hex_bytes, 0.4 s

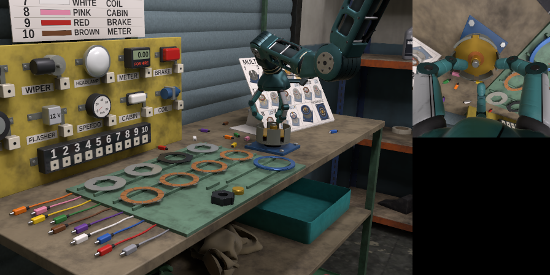R 212 314 1396, 1 100 0, -58 1 -81, 58, tips 0 -36 142, 33 19 144, -33 19 144. Base. Camera 414, 0 26 97, 100 -1 0

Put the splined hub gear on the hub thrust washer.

8F6BA275380C7F364C80A8007DE81D8188128097DD811809800800800
